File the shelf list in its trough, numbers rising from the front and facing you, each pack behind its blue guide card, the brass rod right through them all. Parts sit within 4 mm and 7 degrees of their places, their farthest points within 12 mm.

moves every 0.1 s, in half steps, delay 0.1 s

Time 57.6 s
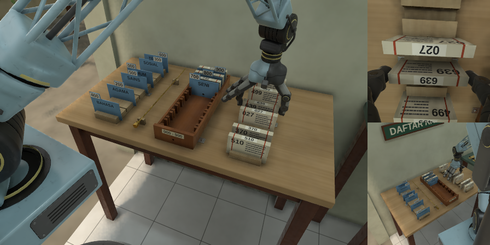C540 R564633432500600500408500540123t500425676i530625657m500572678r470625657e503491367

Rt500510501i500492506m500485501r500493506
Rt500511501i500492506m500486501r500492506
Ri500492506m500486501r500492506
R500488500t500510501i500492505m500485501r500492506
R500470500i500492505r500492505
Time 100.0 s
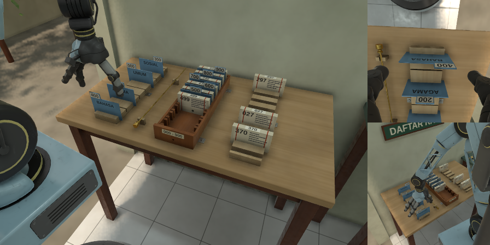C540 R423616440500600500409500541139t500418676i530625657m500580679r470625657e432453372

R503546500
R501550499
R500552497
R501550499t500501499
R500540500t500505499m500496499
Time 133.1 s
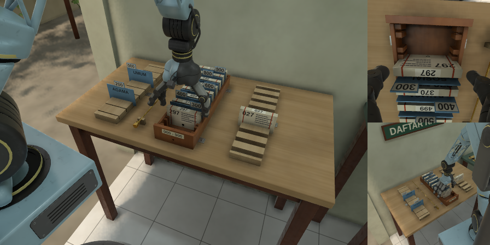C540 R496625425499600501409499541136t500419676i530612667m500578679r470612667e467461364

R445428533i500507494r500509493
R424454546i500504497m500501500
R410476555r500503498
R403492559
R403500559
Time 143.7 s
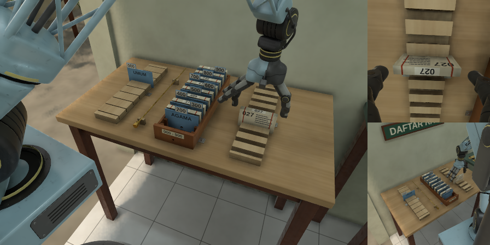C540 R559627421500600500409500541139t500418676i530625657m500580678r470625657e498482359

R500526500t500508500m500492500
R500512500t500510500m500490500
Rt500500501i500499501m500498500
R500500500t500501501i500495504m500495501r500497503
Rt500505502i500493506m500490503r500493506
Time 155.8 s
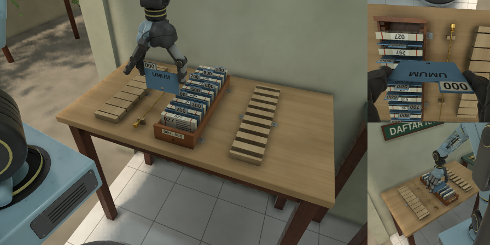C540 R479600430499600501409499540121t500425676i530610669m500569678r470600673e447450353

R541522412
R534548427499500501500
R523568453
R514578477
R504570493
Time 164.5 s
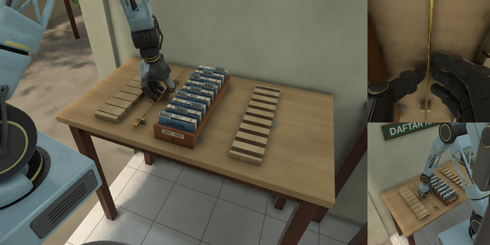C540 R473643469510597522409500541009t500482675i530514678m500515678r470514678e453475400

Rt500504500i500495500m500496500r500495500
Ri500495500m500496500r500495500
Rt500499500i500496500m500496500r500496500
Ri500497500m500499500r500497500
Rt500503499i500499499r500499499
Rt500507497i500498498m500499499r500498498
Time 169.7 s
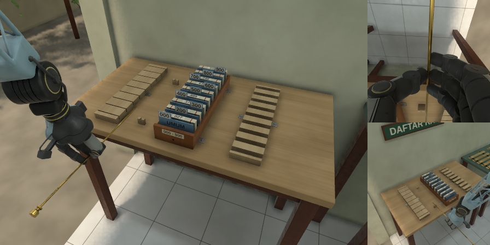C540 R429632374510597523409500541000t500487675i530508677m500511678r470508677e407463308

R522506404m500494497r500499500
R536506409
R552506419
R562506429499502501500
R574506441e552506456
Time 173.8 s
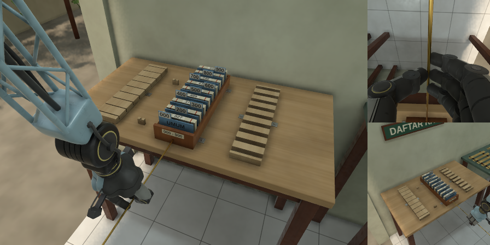C540 R463644348511597524409500542000t500487675i530508677m500511677r470508678e433470294

R517498539
R522498546
R522498552
R523500554
R525500552
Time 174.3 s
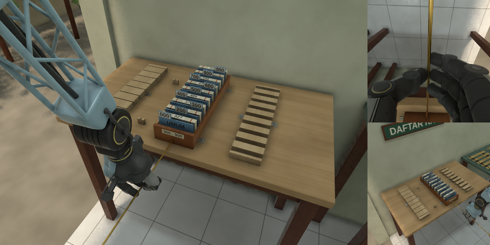C540 R467644359511597523409500542000t500487675i530508677m500511677r470508677e435473297

R525500552
R523500554
R523498554e509518523
R522498552e509518523
R525498552e509520523
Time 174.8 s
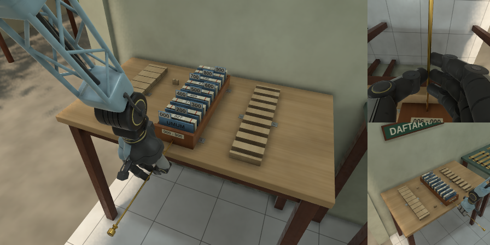C540 R473644372511597523409500542000t500487675i530508677m500511677r470508678e438478302

R525500552e510522521
R525500552e510522521
R523498551e510522521
R522498549t500504499i500498499m500495498e509522520
R519500541t500501500i500499500m500498500r500499500e506518517
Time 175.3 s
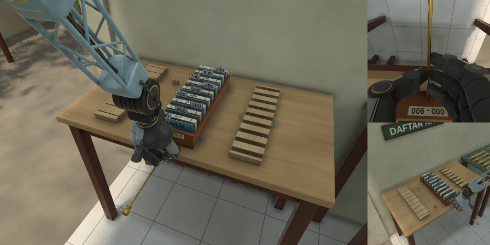C540 R479644386511597523409500542000t500487675i530507677m500511677r470508678e441483307

R513500530t500499500i500501500m500501500r500501500e504514513
R507498515e503506506
Ri500501500m500501500r500501500e500502503
Rt500499500i500501500m500501500r500502500
Rt500497500i500503500m500503500r500504500
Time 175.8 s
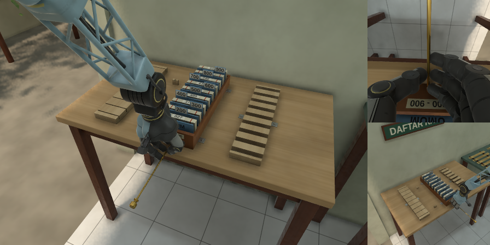C540 R482644391511597523409500542003t500486675i530509678m500512677r470509678e442487310

Rt500494500i500508499m500506500r500508500
R497494497i500508500r500508500
R496484490499500501500
R490472476497500503500t500498501
R481468454494500503500
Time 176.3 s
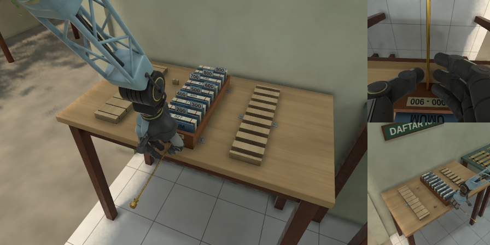C540 R481642390511597523409500542014t500480675i530517678m500517678r470518678e442485309

R470474431492498503500m500501500
R461486411490498504500
R458496400489500506500
R457500396487500507500
R454502396487500507500
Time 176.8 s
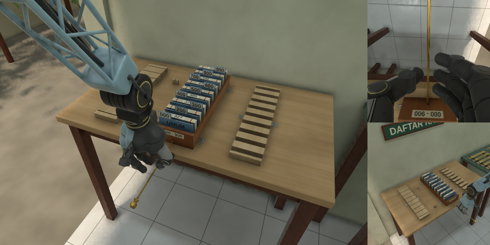C540 R473637370508598516409500542016t500479676i530518678m500518678r470518678e437476300

R455502394487498507500
R455502394489498506500
R454502396489500506500
R455502400487500504500
R462502410489500506500
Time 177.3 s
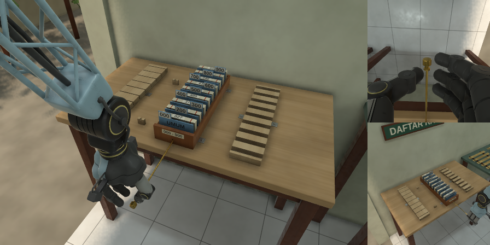C540 R461638343503600507409500541016t500479676i530518678m500518678r470518678e433468290

R471502427490500504500
R480502446493500504500
R486500469494498503500
hold
hold
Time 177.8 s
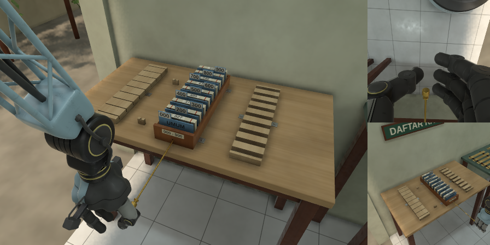C540 R455638328500600501408500540016t500479676i530518678m500518678r470518678e430465285

hold
hold
R507510496
R514522494
R523534494
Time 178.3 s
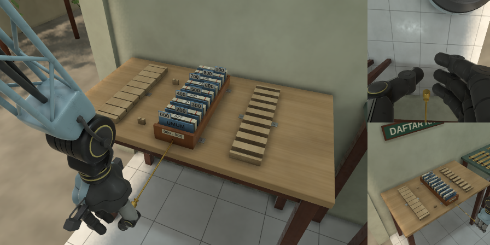C540 R456639328500600500408500540016t500479676i530518678m500518678r470518678e430465285

R527536501
R524526510
R521512521
R514502525
R510500527e499506518
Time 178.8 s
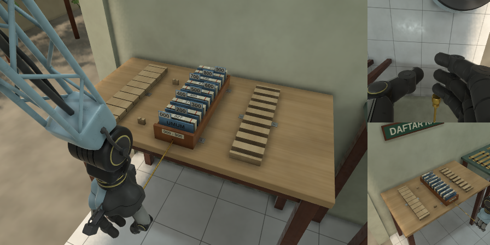C540 R461646330500600500408499540016t500479676i530518678m500518678r470518678e437471288

R513500532
R515498542
R520498554r500501501
R522498558
R522498561
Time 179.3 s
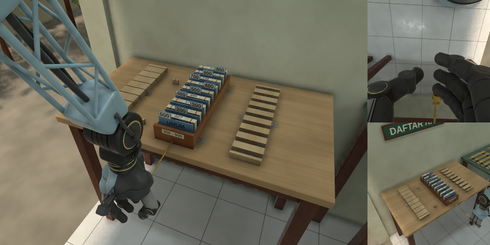C540 R465645340500600500408500540016t500479676i530518678m500518678r470519678e438473293

R523498559
R525496561
R525496561
R523498559
R525498558
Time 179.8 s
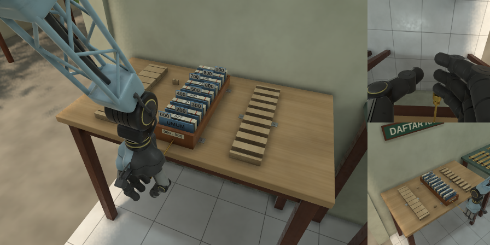C540 R471645356500600500408500540016t500479676i530518678m500518678r470519679e441478299

R525500558r500499499
R526500559
R526500559
R527498558
R527498558
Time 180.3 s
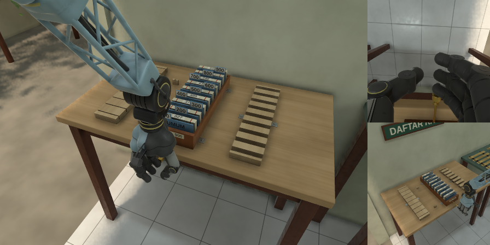C540 R478644370500600500408499540016t500479676i530518678m500518678r470518678e444485305

R525498558
R523498556
R522500549r500501501
R519500538
R512500528
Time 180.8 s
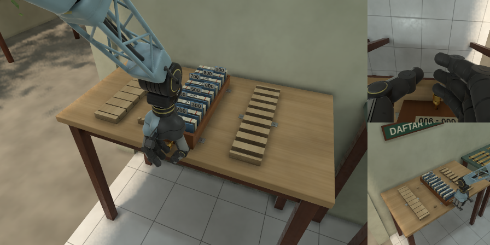C540 R484644384499600500408499540016t500479676i530518678m500518678r470519678e447492311

R507498518
R503500511r500499500
hold
R503500503
Rr500500499
R503500503500502500500
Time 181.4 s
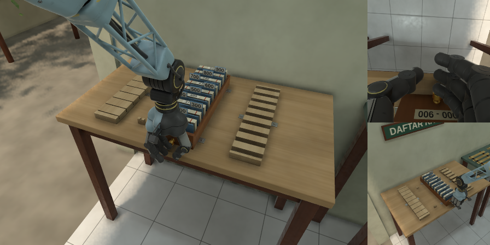C540 R485644387500600500408500540016t500479676i530518678m500518678r470519679e447494313

hold
Rr500499500
R497498494t500497500i500504500m500504500r500503500
R493498482t500493499i500508500m500507500r500508500
R483492463t500490500i500510500m500510501r500513500
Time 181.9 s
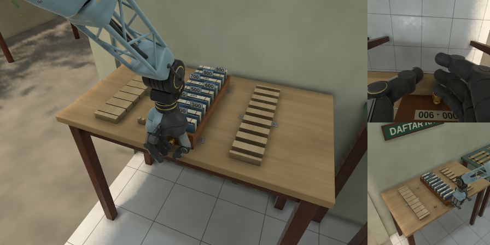C540 R485644387500600500408500540019t500478676i530520678m500520678r470520678e447494313

R473482448t500488500i500512500m500511500r500512500
R467464445t500488500i500512500m500512500r500511500
R467448454t500488500i500512500m500512500r500510500
R471440464t500490500i500509500m500509500r500508500
R474440472
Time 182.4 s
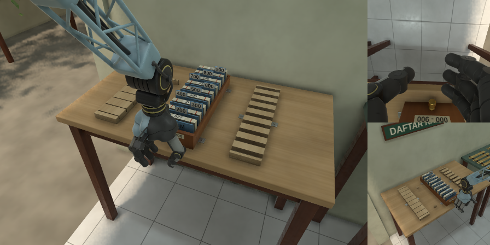C540 R478636375500600501409500540051t500462676i530537678m500537678r470537678e442484306

R479452479
R484466485
R491480492m500501500
hold
hold
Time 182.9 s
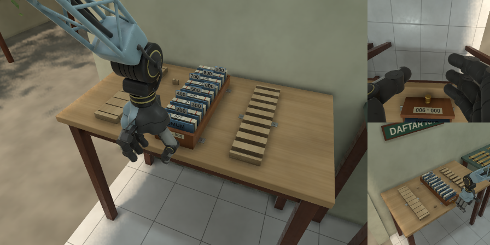C540 R474627371500600501409500541059t500458676i530540678m500540678r470540678e436475299

R500500500
hold
hold
hold
hold
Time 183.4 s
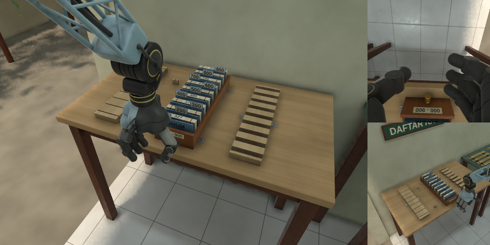C540 R474627371500600500409500541060t500457676i530540678m500540678r470540678e436475299

hold
hold
hold
hold
hold
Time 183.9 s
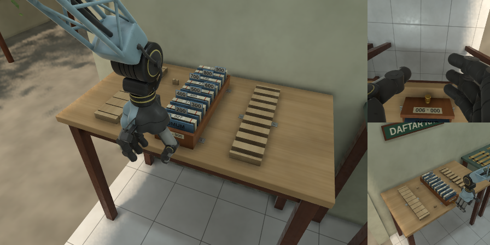C540 R474627371500600500409500541060t500457676i530540678m500540678r470540678e436475299

done
